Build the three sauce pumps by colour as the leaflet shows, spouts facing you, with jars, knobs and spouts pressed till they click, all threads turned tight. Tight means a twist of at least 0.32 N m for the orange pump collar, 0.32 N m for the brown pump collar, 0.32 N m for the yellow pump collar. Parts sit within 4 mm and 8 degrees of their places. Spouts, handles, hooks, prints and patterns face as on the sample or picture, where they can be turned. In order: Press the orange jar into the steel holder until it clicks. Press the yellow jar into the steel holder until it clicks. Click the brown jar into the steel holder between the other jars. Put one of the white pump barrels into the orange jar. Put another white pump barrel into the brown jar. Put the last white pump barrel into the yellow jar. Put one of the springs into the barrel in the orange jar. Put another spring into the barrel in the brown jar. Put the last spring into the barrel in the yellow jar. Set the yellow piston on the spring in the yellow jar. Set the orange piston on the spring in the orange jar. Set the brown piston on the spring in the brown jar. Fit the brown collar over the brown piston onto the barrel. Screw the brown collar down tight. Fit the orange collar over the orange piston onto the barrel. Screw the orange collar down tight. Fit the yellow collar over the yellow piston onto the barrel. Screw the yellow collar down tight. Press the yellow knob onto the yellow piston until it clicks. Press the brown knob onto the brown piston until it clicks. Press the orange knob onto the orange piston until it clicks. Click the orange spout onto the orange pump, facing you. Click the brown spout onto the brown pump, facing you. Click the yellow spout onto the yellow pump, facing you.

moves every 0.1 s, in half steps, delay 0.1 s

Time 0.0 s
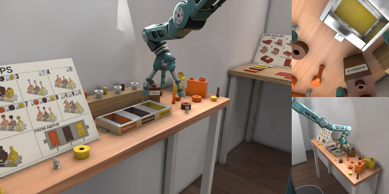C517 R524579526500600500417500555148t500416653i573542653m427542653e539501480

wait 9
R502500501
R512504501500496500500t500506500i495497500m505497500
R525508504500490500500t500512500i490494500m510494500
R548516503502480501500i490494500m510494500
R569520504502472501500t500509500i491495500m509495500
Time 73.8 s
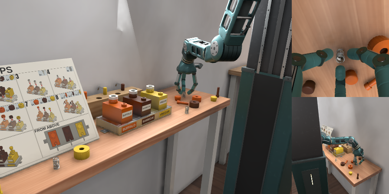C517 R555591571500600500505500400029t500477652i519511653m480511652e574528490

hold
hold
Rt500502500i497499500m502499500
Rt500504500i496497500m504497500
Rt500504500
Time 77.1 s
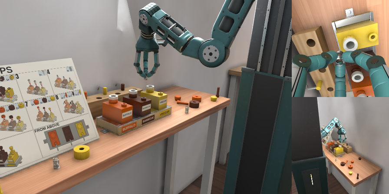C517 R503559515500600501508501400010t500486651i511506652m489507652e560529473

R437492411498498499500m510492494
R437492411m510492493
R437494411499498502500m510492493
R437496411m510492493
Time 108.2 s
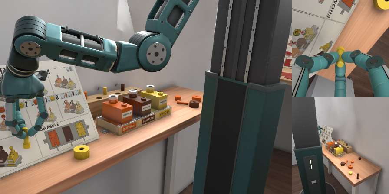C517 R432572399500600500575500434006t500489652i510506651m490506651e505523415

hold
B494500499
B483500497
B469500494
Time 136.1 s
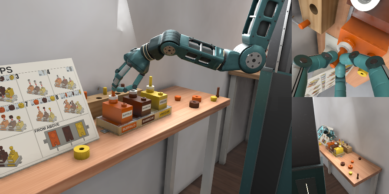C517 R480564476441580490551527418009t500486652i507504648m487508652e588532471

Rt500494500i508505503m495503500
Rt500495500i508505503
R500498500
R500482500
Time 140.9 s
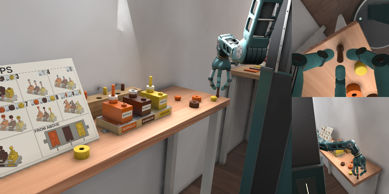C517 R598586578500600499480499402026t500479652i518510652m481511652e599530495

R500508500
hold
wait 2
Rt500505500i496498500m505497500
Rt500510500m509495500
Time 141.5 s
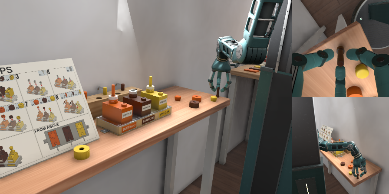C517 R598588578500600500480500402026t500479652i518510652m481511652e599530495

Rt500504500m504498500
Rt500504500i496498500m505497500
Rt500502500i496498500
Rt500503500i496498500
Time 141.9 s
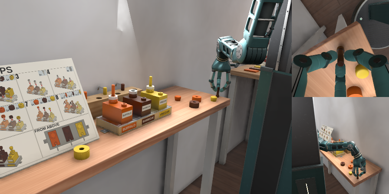C517 R598588578500600500480500402013t500486652i514508652m488507653e599530495

Rt500502499i497498498m503498498
Rt500507497i491495495m510494494
Rt500512494i485491491m516491490
Rt500513493i484491490m517490489
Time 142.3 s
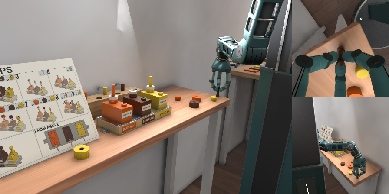C517 R598588578500600500480500402008t500488652i511506652m490506652e599530495

Ri484491490
hold
Rm516491490
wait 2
R498482499
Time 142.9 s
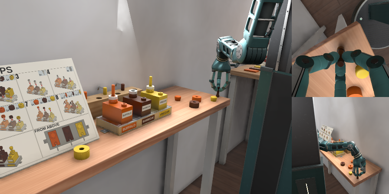C517 R598588578500600500480500402006t500489651i511506651m491505651e599530495

R492462494501502498500
R474454481
R453458463
R431464446
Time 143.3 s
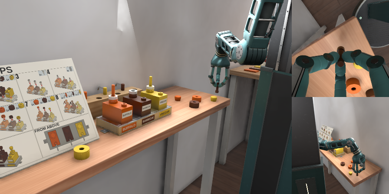C517 R595581575501600501479501402006t500489651i511506651m491505651e599531493

R418466436500498500500
R413470430500496500500
R411472429499494502500
R413476430497494500500
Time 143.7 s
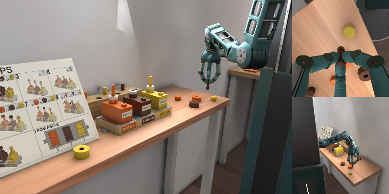C517 R579574562501600501481502402006t500489651i511506651m491505651e597532485

R411476429497492500500
R411476429497490500500
R411474429499490502500
R411474429499490502500
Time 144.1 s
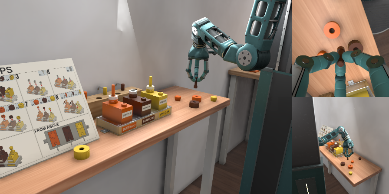C517 R561569547501600501486501401006t500489651i511506651m491505651e595533479

R412474427499490502500
R414472428497488500500
R414472428497488500500
R412472427499490502500
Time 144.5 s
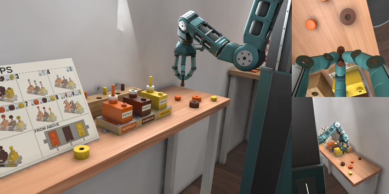C517 R543563532501600500494501400006t500489651i511506651m491505651e592533479

R412472427499490502500
R415472427497492500500
R415472427497492500500
R414472428499494502500
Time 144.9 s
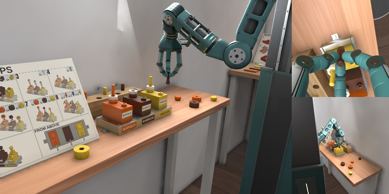C517 R526558517500600500500500400006t500489651i511506651m491505651e582531479

R411476429500494500500
R406482435500496500500
R403488440499496502500
R410498450499496502500
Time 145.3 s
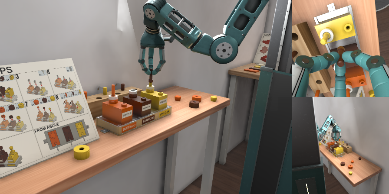C517 R507553502500600501504501400006t500489651i511506651m491505651e568527477

R424508458
R452522474
R477528488
R495522496
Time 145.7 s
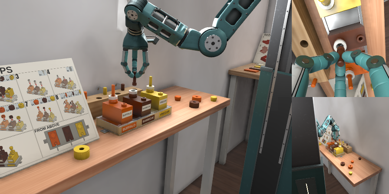C517 R494556495500600500506500400006t500489651i511506651m491505651e557521474

hold
hold
hold
R499504502
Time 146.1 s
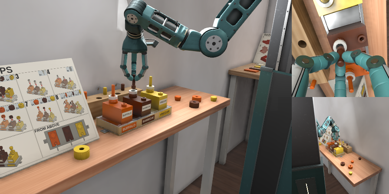C517 R493558495500600500506500400006t500489651i511506651m491505651e557521474

R498508503503500500500
R499516502
R500522500
R500522500
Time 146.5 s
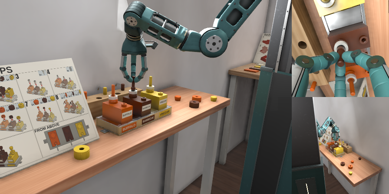C517 R493560495500600501506501400006t500489651i511506651m491505651e557521473

R500516500
R500516500
R500518500
hold
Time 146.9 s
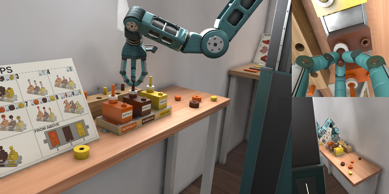C517 R493564495500600501506501400006t500489651i510506651m491505651e558522473

R500510500
Rt500513493i484490490
Ri484490490
Rt500509495i488492493m512493493
R500506500t500503499i496497498m504498498
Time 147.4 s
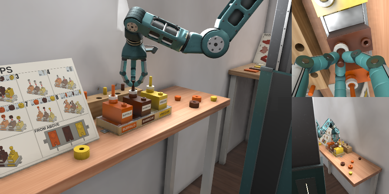C517 R493564495500600502506502400006t500489651i511506651m491505651e558522473

R500502500t500499500i501500500m499500500
R500502500t500499500
R500502500t500498500i501501500m499501500
Rt500498500i502501500m498501500
Rt500494500i505503500m494503500
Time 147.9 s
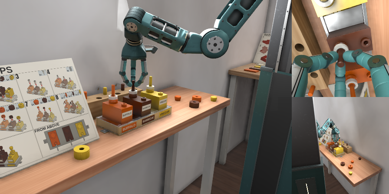C517 R493564495500600501506501400010t500487652i512507651m489506652e558522473

Rt500493500i507504500m493504500
Rt500494501i505503501
Rm496502501
R500496500t500495501i503502501m496502501
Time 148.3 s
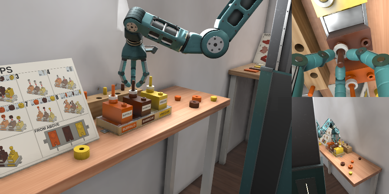C517 R493564495500600501506501400024t500480652i518511652m483510652e558522473

R500480500t500491500i507504500m492505500
R500464500t500486500i512507500m488507500
R505454504500502500500t500488500
R516454509500506500500
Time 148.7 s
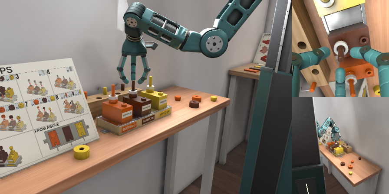C517 R493559495500600501506501400044t500469652i526515652m474515652e557521473

R537464520500510500500
R559478531500512500500
R579492541500514500500
R593502546500516500500
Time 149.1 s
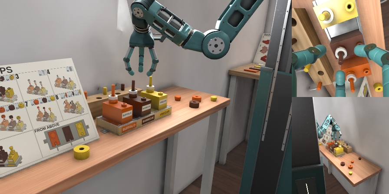C517 R502553500499600501499501400054t500464653i531518652m470518652e560523475

R597516547500518500500
R593528546498520499500
R588538546498524499500
R585544546498526499500
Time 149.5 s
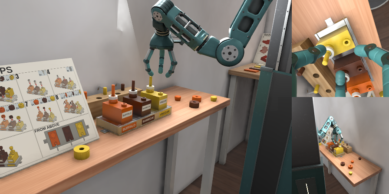C517 R521556510499600501485500401055t500464653i531518652m470518652e574529478

R583548547500528497500
R580550550500528497500
R579552551500530497500
R576554552500530500500
